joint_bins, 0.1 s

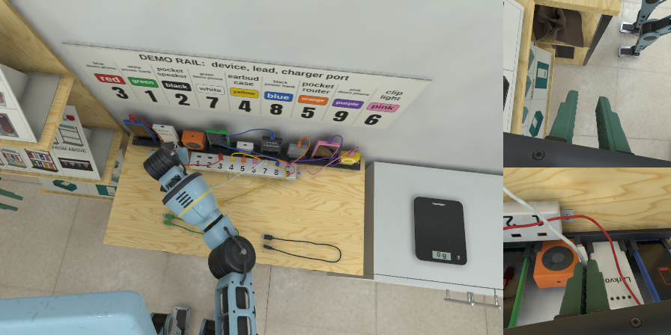R joints 90 -6 -58 54 36 -79 35, 673 46 128, 46 12 -88, -25 97 0, 2. L joints 98 78 -75 85 112 -92 -89, 444 480 168, -6 -41 -91, -99 12 1, 22. Torso joints 450. Base. Camera 343 -249 1123, 30 4 -95, 12 -99 0

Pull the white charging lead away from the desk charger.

125 134 128 146 127 125 131 0 128 128 128 128 128 128 128 52 128 128 128 128
